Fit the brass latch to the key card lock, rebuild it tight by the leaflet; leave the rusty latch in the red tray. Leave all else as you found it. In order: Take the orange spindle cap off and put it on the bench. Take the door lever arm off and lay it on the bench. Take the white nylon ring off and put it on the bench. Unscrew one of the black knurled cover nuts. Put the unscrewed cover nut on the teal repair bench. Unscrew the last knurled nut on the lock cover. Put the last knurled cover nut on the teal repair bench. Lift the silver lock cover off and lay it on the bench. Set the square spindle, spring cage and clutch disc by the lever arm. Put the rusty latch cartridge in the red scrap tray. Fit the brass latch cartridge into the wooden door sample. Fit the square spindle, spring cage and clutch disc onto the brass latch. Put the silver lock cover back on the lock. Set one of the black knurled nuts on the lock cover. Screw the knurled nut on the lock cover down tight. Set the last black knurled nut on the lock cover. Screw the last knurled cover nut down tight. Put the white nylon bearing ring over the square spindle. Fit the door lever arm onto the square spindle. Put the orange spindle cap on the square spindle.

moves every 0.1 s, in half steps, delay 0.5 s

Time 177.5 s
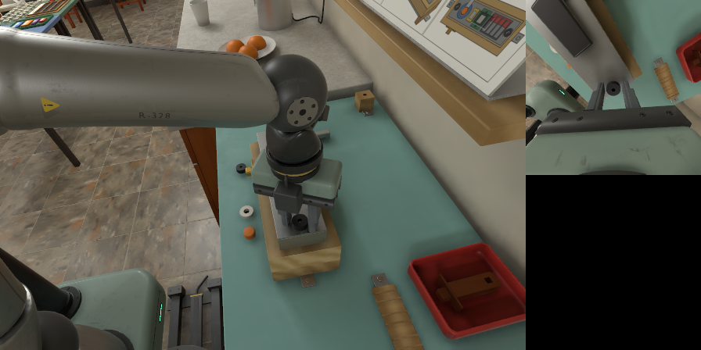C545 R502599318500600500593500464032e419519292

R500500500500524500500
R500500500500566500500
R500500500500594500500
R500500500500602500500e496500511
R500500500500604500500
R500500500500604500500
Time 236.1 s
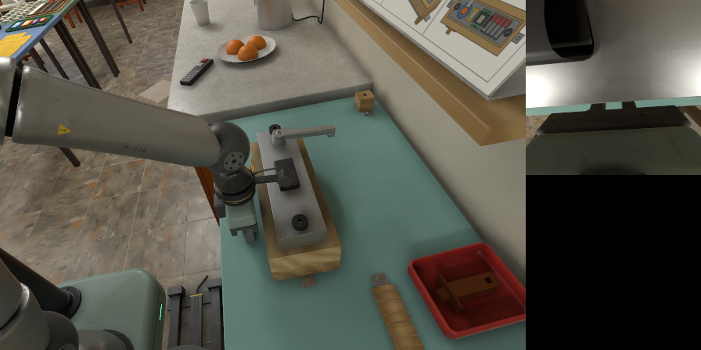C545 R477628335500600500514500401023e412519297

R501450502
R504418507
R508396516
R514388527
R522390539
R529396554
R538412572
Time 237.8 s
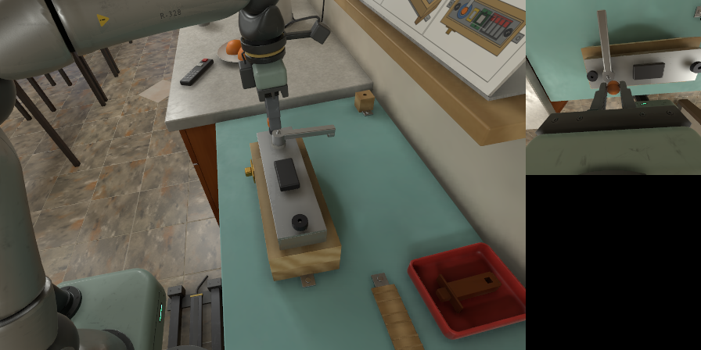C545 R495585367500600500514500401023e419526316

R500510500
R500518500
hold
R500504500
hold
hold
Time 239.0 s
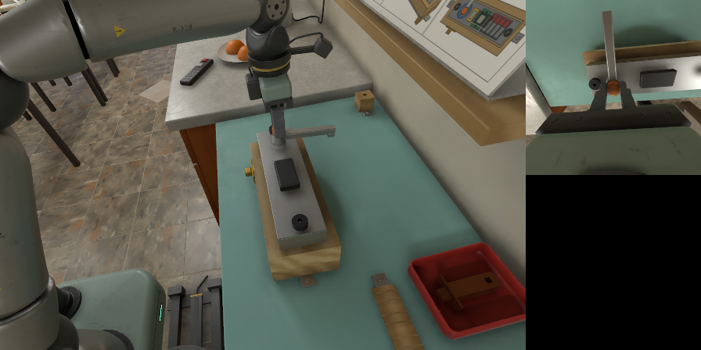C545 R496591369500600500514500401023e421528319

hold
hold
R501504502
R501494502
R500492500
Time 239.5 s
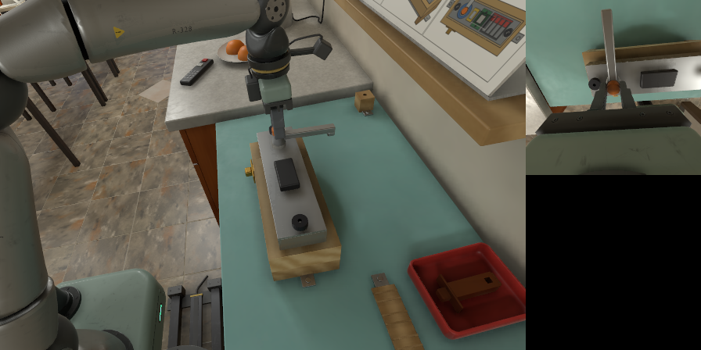C545 R496592369500600501514501401023e421528319

hold
R502496499
hold
hold
hold
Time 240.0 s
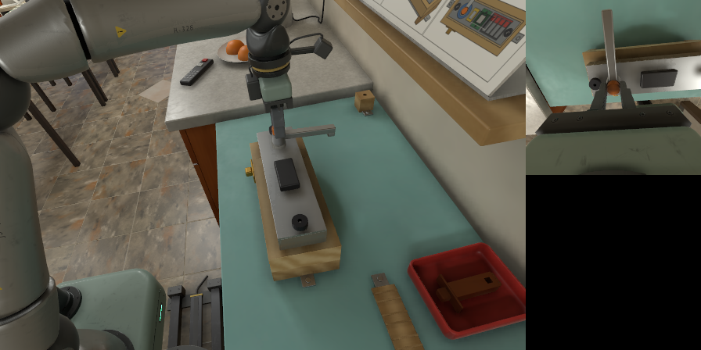C545 R496591369500600500514500401023e421528319

R500502500
R500506500
hold
hold
R500502500500500500517
hold
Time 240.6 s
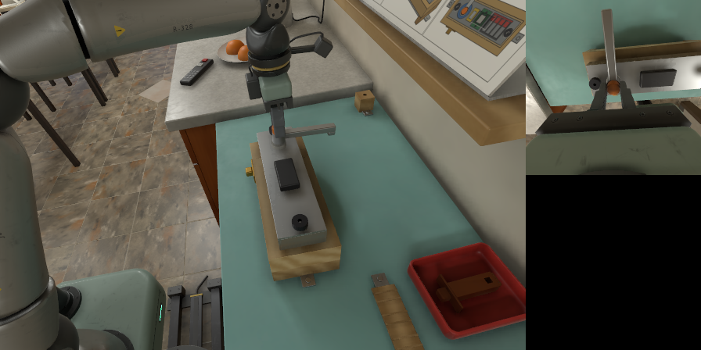C545 R496591369500600500514500401023e421528319

hold
R500500500
hold
hold
R500484500
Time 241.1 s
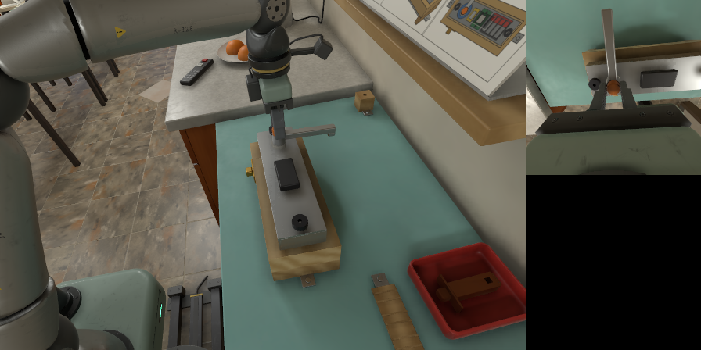C545 R496592369500600500514500401039e421528319

R499468498500500500509
R486456486
R470450470500500500514
R457436457
R451430452498500501507
R457438460
R472458472
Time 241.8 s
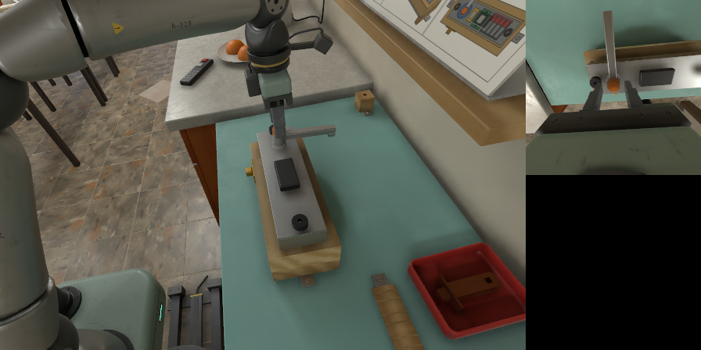C545 R496587368500600500514500401049e420527317

R487480487
R495494497
hold
hold
hold
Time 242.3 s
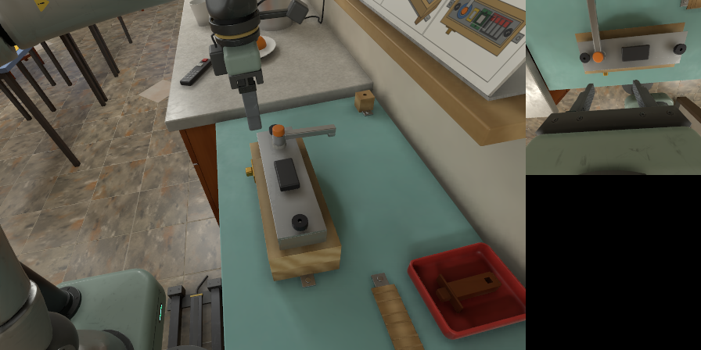C545 R485572358500600500514500401070e413521304

hold
hold
hold
hold
hold
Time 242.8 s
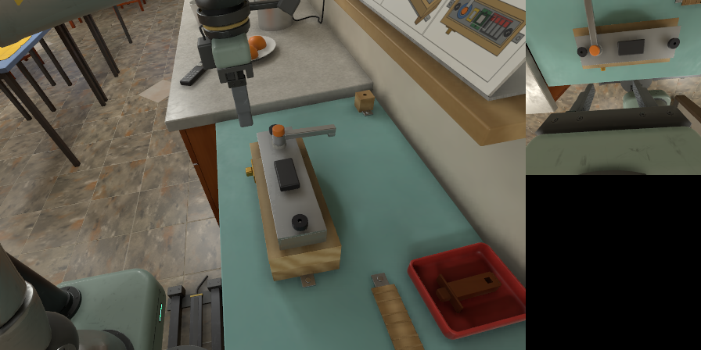C545 R484569357500600500514500401070e413520302

hold
hold
hold
hold
hold
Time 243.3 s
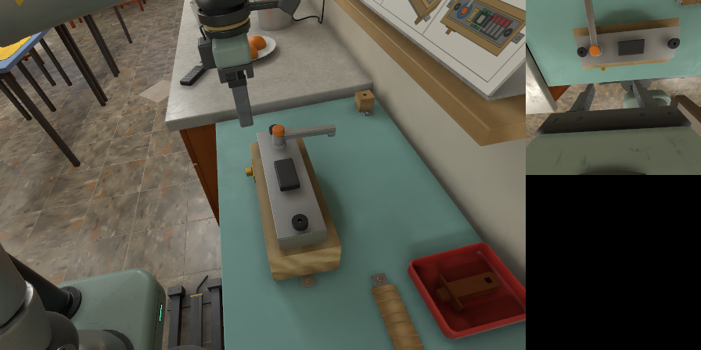C545 R484569357500600500514500401070e413520302

done
